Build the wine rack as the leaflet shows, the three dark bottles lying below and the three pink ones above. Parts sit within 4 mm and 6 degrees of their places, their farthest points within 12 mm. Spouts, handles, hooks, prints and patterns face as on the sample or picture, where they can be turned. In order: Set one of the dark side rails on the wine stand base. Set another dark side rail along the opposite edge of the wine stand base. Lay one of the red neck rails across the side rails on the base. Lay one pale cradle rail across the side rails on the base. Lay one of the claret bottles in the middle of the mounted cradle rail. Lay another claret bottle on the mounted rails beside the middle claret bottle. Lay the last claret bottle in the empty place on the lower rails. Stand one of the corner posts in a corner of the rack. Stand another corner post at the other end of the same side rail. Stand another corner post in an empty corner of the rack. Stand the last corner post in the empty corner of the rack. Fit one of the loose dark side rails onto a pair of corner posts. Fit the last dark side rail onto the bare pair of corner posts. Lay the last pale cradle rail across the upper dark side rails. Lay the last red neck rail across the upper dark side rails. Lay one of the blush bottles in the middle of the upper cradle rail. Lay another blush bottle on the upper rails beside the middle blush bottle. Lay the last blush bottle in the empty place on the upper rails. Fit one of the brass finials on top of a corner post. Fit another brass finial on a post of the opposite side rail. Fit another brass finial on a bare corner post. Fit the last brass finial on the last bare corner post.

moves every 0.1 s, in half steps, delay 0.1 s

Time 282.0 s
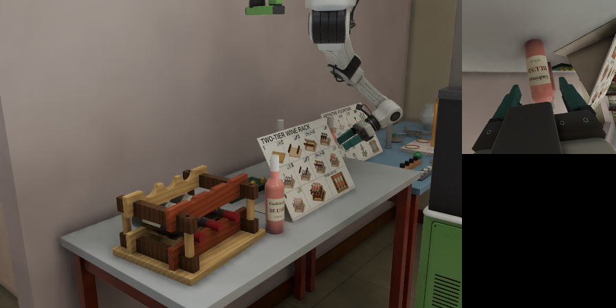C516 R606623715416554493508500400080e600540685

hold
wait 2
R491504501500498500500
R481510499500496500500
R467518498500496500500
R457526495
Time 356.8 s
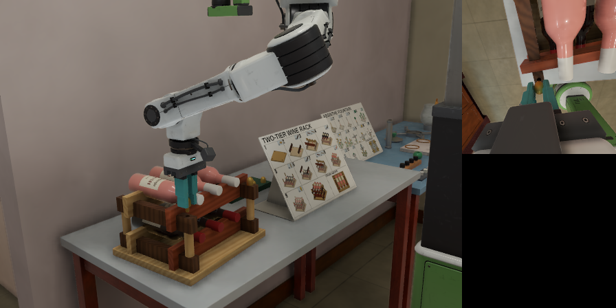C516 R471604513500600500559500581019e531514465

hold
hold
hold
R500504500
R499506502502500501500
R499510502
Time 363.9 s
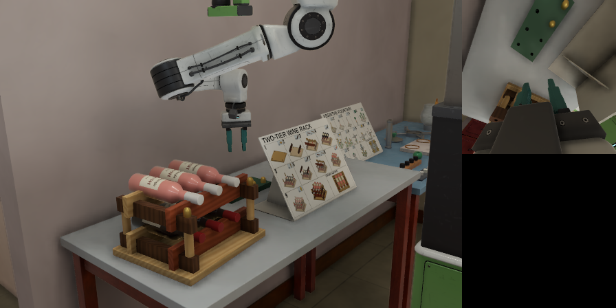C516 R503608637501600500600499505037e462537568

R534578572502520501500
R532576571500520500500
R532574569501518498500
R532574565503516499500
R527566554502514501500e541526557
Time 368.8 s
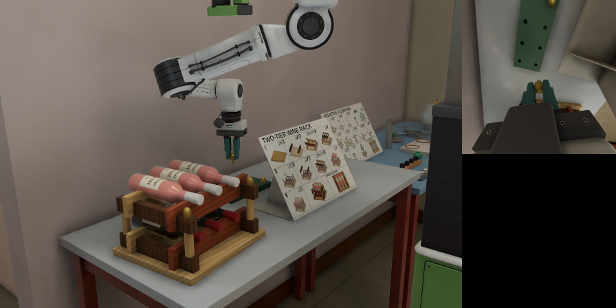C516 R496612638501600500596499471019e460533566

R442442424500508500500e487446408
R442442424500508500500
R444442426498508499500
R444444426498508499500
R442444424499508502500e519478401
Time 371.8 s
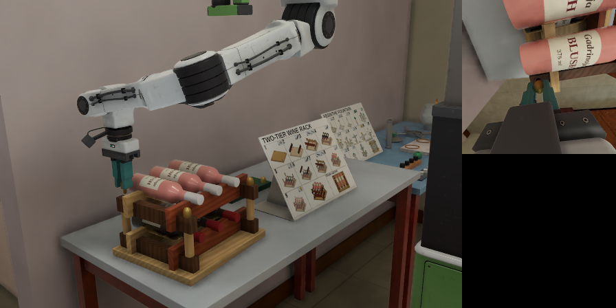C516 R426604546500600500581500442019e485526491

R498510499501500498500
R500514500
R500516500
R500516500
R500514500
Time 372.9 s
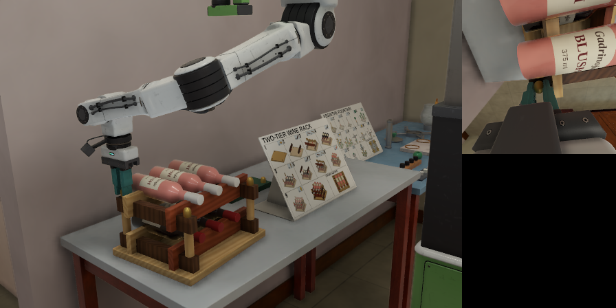C516 R425609546500600500581500442019e485530493

R501528498
R503530499
R503528499
hold
R503514499
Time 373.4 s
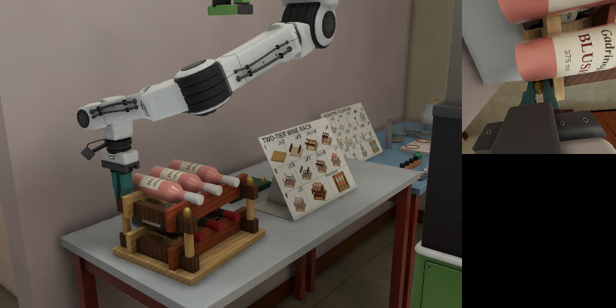C516 R425611546500600500581500442019e485531493

R500502500e498496499
R500500500
R500498500
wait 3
R500500500500500500510
R500500500500500500505
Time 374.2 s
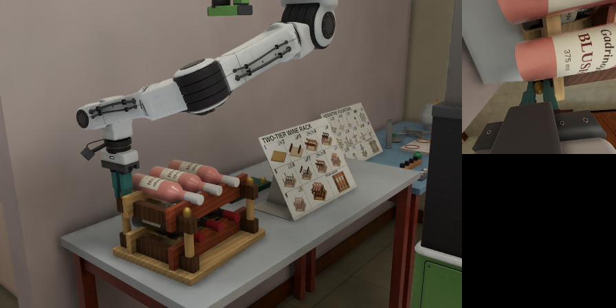C516 R425611546501600500581500442019e484530493

hold
hold
hold
hold
hold
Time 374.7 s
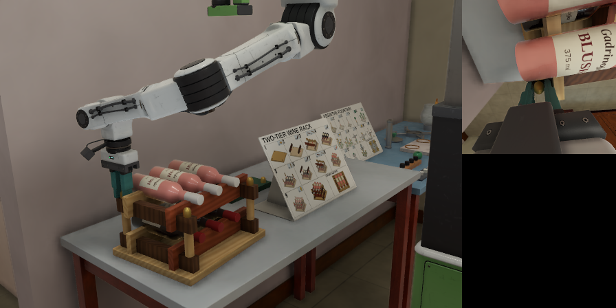C516 R425611546501600500581500442024e484530493

hold
R500484500
R500470500
R500462500
R502464501
R502478501
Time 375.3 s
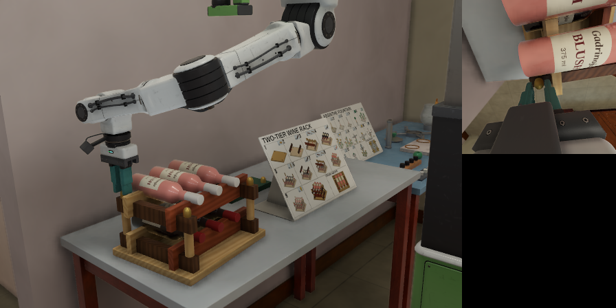C516 R425605546501600500581500442024e484527492

R500492500
hold
hold
hold
R503490503500500500513
R507480509
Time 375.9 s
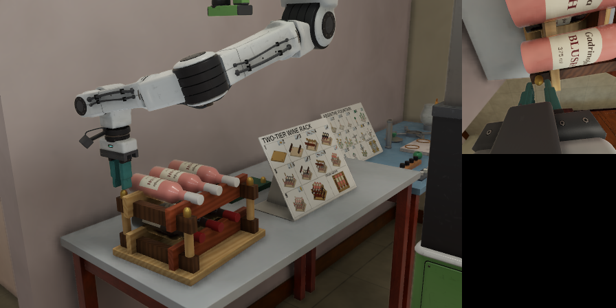C516 R425604546501600500581500442024e484526492

R516468521
R528462534e494478498
R541460551500502500500e491476501
R551464565e487482508
R559474577501502498500e481492517
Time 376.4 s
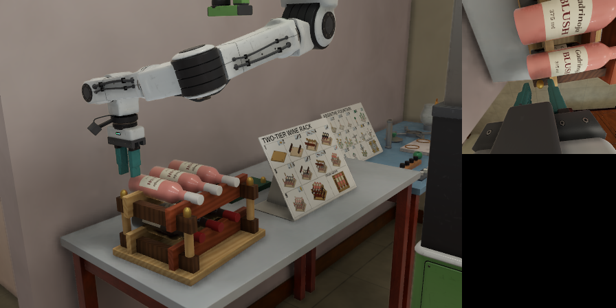C516 R432595554500600500581500441037e483521492

R564486583501502498500
R567494584
R569498587500502500500
R569500587
R568500588500502500500e464512553
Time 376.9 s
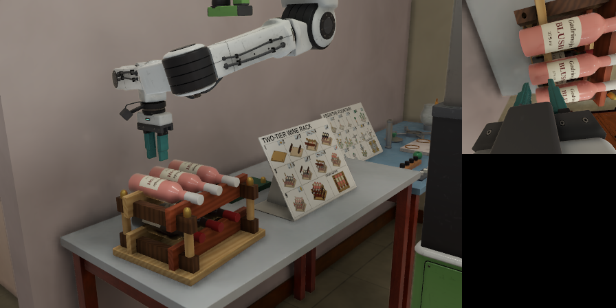C516 R447592574501600500580500440037e478523498

R568502588e461510560
R569504587500504500500
R567510584
R566516583
R566526583501502498500
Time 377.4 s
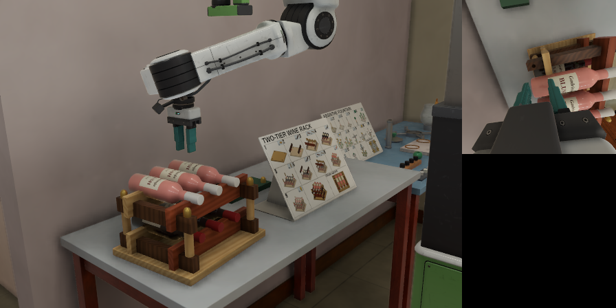C516 R466594599500600500579500438037e466529518

R564534583
R562540580500502500500
R561544579e488536591
R561546577500502500500e494536592
R561548577e503540591
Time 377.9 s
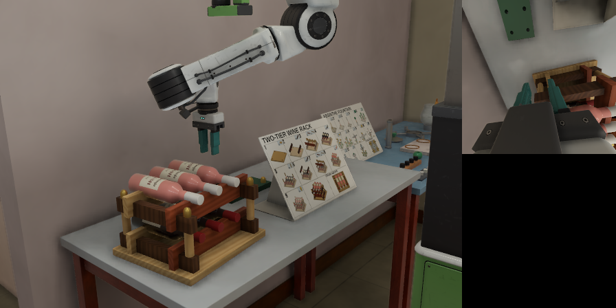C516 R482604620501600500578499437037e463539542

R561548577502502501500e510540591
R559550577502502501500
R559550577
R561548577500502500500
R561548577
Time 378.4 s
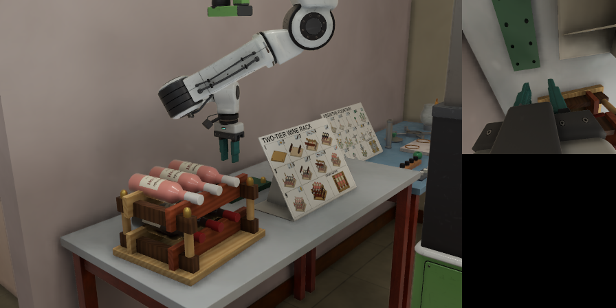C516 R498617640501600500577499436037e467549566

R561550577502502501500
R559550577502502501500e541524587
R560548575
R559548577500502500500
R558546574
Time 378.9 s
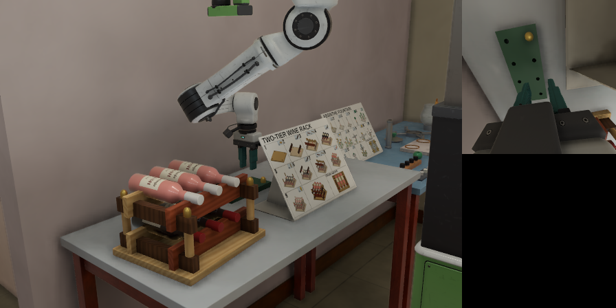C516 R514630660501600499576499435037e479556590

R550540563502502501500
R539532550
R527522537
R519514524
R509506512
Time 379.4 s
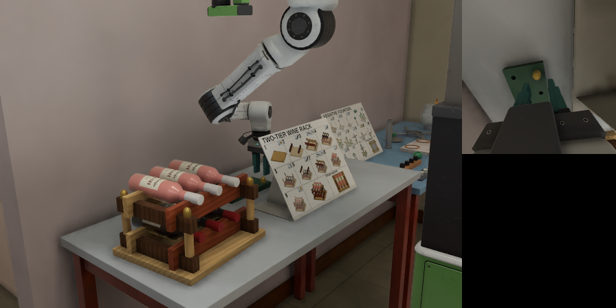C516 R524639674500600500575499434037e490559602

hold
hold
hold
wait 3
R498508499500502500500
R497518501
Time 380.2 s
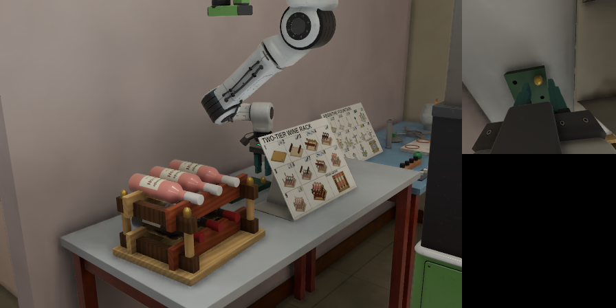C516 R525639675500600500575500434037e490559602

R497530501e509504505
R500534500
R501528498
R500516500
R497506501
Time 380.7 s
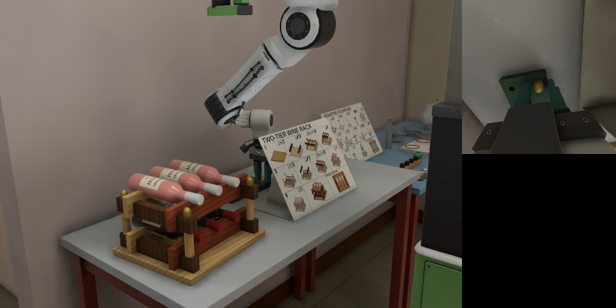C516 R525647675500600500574500433037e492561603

R500502500
hold
hold
hold
R500498500500500500463
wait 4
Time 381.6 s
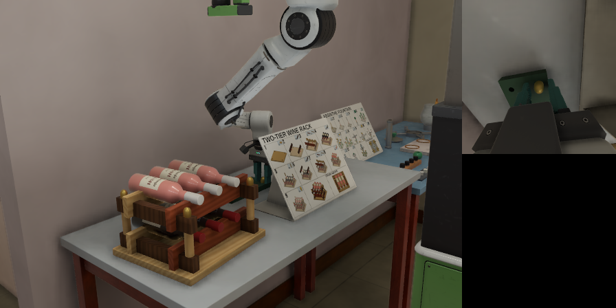C516 R525647675500600500574500433033e493561603

hold
hold
hold
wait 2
R500488500
R500474500
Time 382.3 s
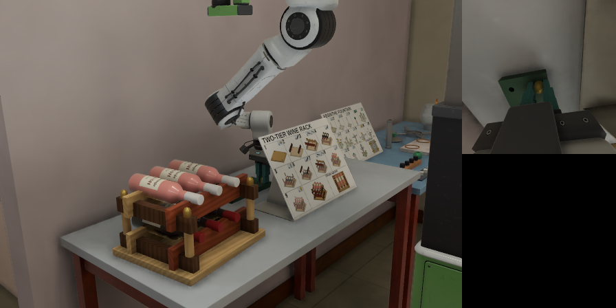C516 R525646675500600500574500433019e492561603

R498452499
R497434497
R488420485
R478416473e453468477
R465424455498498499500e447470459
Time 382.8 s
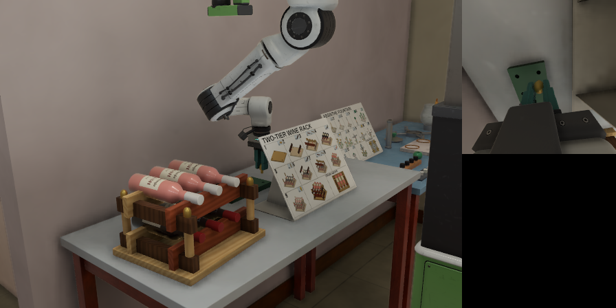C516 R522629672500600501574500433019e484555599

R452436440e445474440
R442446426500496500500e446480421
R436454419500496500500e449480411
R433456416498496499500e453480406
R433456416e457476406
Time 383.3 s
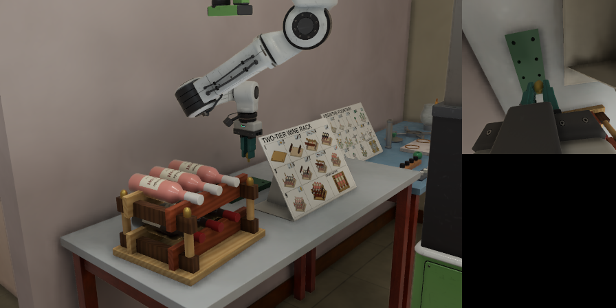C516 R507615653500600501577500436019e471550579

R433456416498498499500e463474404
R433456416500496500500e470470402
R431456415
R433458416500496500500
R432458418498496499500
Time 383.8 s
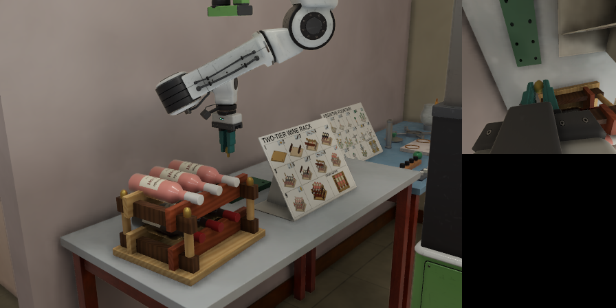C516 R491605634500600501578500437019e464544558

R432458418498496499500
R433460416
R433468416500496500500e508462403
R435488421
R441506428500496500500
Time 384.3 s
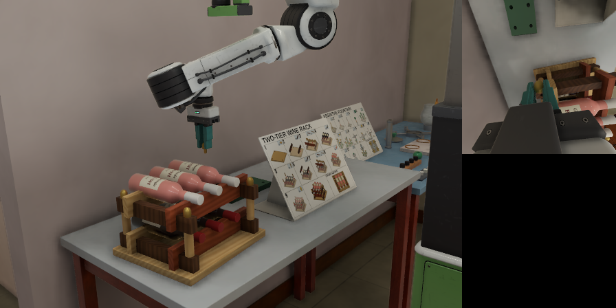C516 R472596610501600501580500440019e464534527

R453524442
R464532457499498502500
R481534476
R491526488
R498514495
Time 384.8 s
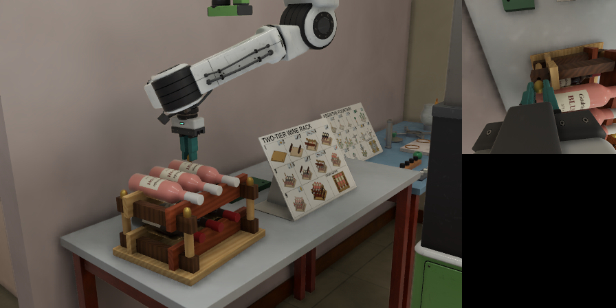C516 R464603600500600500581500441019e469535518

R499504497
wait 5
R500502500
R500506500501500498500
R500510500
R499514502
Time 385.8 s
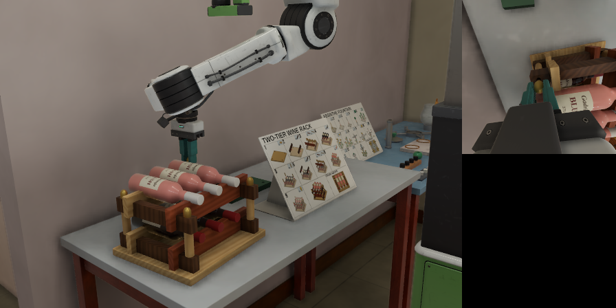C516 R464605600501600500581499441019e470536518

R499516502
R500514500
R500512500
R502510501
hold
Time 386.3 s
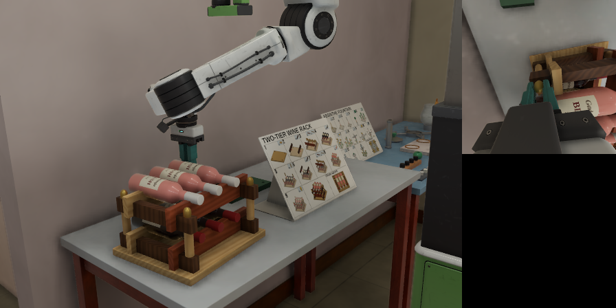C516 R464608600501600500581499442019e470538518

hold
R500502500
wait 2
R500512500
R500522500
R501530498
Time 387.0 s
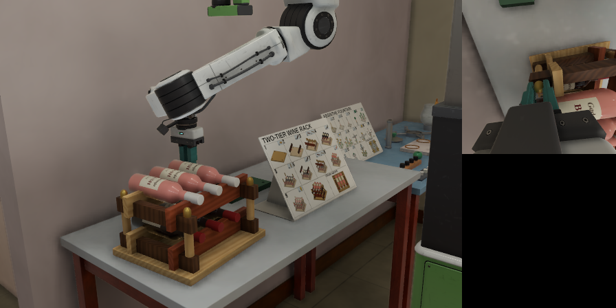C516 R464610600501600500581499441019e471539518

R499528497
R499526497500500500500
R501522498
R500510500
R500500500
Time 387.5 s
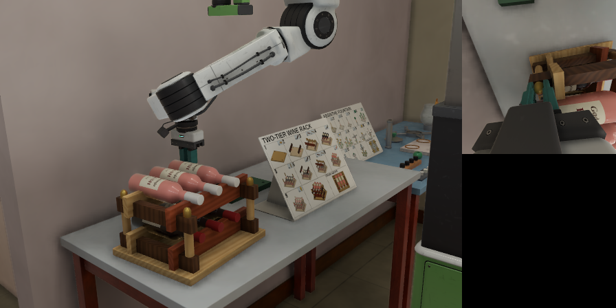C516 R464611600501600501581500441019e471540518

R499496502
hold
hold
R500498500502500501510
R499500502502500501508
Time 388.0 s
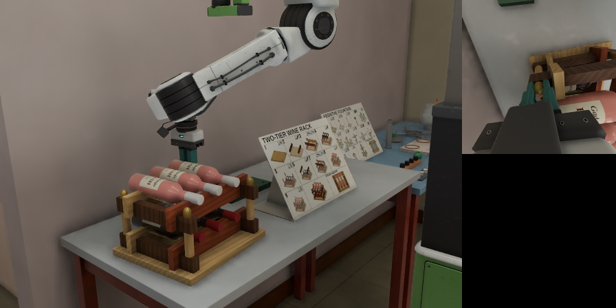C516 R464611600501600501581500441019e471540518

hold
hold
hold
R501500498
hold
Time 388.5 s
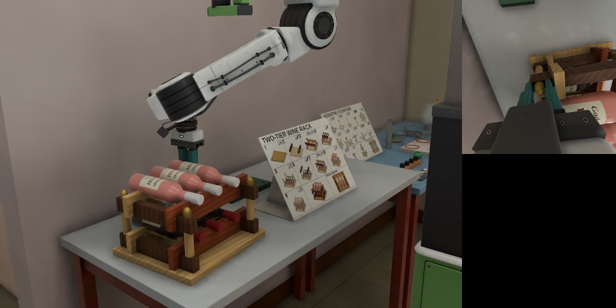C516 R464611600501600501581500441027e471540518

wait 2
R500492500
R500480500
R504464499e491476497
R510452495
R521442489
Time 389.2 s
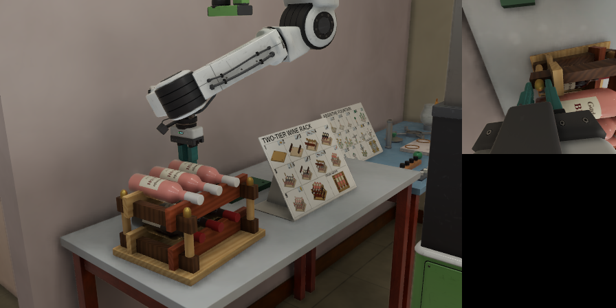C516 R464607600501600501581500441027e470538517

R534438483
R547440475
R561446467
R571454462
R574460461
